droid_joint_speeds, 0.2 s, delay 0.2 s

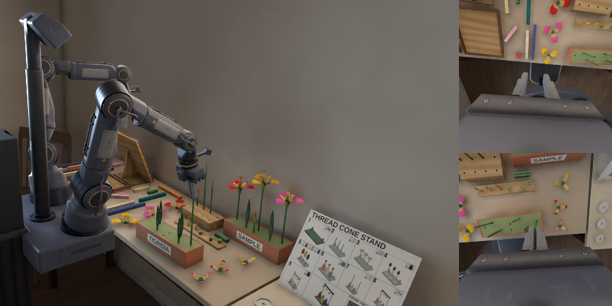R joints 1 3 -11 115 -22 45 -2, 405 -326 289, 24 0 -97, 0 -100 0, 4. L joints -18 9 1 89 -19 89 21, 403 187 436, -1 0 -100, 0 -100 0, 32. Torso joints 577. Base. Camera -552 -1445 925, 68 67 -30, 72 -69 8

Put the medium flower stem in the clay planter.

[0.01, 0.02, -0.01, 0.02, 0.00, -0.05, -0.01, 1.00, 0.00, 0.00, 0.00, 0.00, 0.00, 0.00, 0.00, 0.71, 0.000, 0.000, 0.000, 0.00]
